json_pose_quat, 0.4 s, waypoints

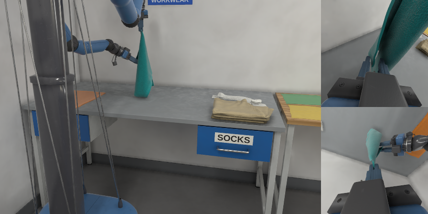R 712 -119 1236, 16 2 -99, -54 84 -7, 2. L 708 -81 1026, 56 -63 -53, -75 -67 0, 27. Base. Camera -1186 -758 1319, 92 25 -30, 26 -97 0
{"right": {"position": [0.712, -0.119, 1.236], "rotation": [0.080, -0.282, 0.956, -0.012], "gripper": 0.002}, "left": {"position": [0.708, -0.081, 1.026], "rotation": [0.198, 0.799, -0.357, 0.442], "gripper": 0.027}, "base": [0.000, 0.000, 0.000]}

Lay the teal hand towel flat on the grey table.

{"right": {"rotation": [0.080, -0.281, 0.956, -0.012], "gripper": 0.001}, "left": {"position": [0.713, -0.080, 1.024], "rotation": [0.197, 0.799, -0.357, 0.442], "gripper": 0.018}}
